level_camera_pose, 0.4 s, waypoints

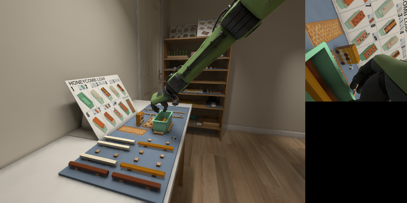R 43 235 737, 20 79 59, -95 0 32, 20, tips 15 29 125, 24 64 126, 6 64 125, -10 40 64. Base. Camera 330, 0 25 97, 100 1 0
R511559434520579559405500532020t500500500i500500500m500500500r500500500 B500500500

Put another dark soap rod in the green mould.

R511556434519579558405500532035t500491500i500509500m500509500r500500501
